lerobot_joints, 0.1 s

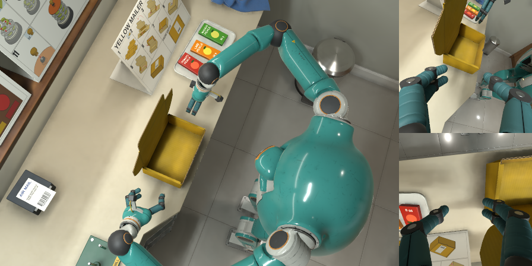R joints 81 62 -64 107 85 -86 -25, 473 -185 935, 9 4 -100, 4 100 5, 62, tips 0 -40 145, 12 39 147, -12 39 147. L joints 47 55 -9 89 108 -94 53, 480 227 1011, -2 -76 -64, -93 -22 29, 66, tips 0 42 145, 12 -41 146, -12 -41 146. Torso joints 472. Base. Camera 337 452 2390, 5 -34 -94, -92 -38 9
{"right_j1.pos": 80.8, "right_j2.pos": 61.8, "right_j3.pos": -64.2, "right_j4.pos": 107.1, "right_j5.pos": 84.5, "right_j6.pos": -85.5, "right_j7.pos": -25.2, "right_grip.pos": 49, "right_thumb_x.pos": 0.0, "right_thumb_y.pos": -40.0, "right_thumb_z.pos": 145.1, "right_index_x.pos": 11.5, "right_index_y.pos": 39.1, "right_index_z.pos": 146.7, "right_middle_x.pos": -11.5, "right_middle_y.pos": 39.0, "right_middle_z.pos": 146.7, "left_j1.pos": 46.9, "left_j2.pos": 55.4, "left_j3.pos": -8.8, "left_j4.pos": 89.3, "left_j5.pos": 107.7, "left_j6.pos": -93.9, "left_j7.pos": 52.8, "left_grip.pos": 52, "left_thumb_x.pos": 0.0, "left_thumb_y.pos": 42.2, "left_thumb_z.pos": 144.9, "left_index_x.pos": 11.5, "left_index_y.pos": -40.9, "left_index_z.pos": 146.2, "left_middle_x.pos": -11.5, "left_middle_y.pos": -41.0, "left_middle_z.pos": 146.4, "t1.pos": 472.4, "forward.pos": 0.0, "left.pos": 0.0, "turn_left.pos": 0.0}

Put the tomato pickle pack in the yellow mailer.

{"right_j1.pos": 79.8, "right_j2.pos": 65.5, "right_j3.pos": -63.7, "right_j4.pos": 104.3, "right_j5.pos": 88.1, "right_j6.pos": -87.9, "right_j7.pos": -31.2, "right_grip.pos": 54, "right_thumb_x.pos": 0.0, "right_thumb_y.pos": -42.9, "right_thumb_z.pos": 145.1, "right_index_x.pos": 11.5, "right_index_y.pos": 42.0, "right_index_z.pos": 146.7, "right_middle_x.pos": -11.5, "right_middle_y.pos": 41.9, "right_middle_z.pos": 146.7, "left_j1.pos": 50.6, "left_j2.pos": 55.2, "left_j3.pos": -11.3, "left_j4.pos": 83.6, "left_j5.pos": 112.0, "left_j6.pos": -95.8, "left_j7.pos": 70.3, "left_grip.pos": 51, "left_thumb_x.pos": 0.0, "left_thumb_y.pos": 41.2, "left_thumb_z.pos": 144.9, "left_index_x.pos": 11.5, "left_index_y.pos": -39.9, "left_index_z.pos": 146.2, "left_middle_x.pos": -11.5, "left_middle_y.pos": -40.0, "left_middle_z.pos": 146.4, "t1.pos": 472.4, "forward.pos": -0.2, "left.pos": 0.0, "turn_left.pos": 0.0}
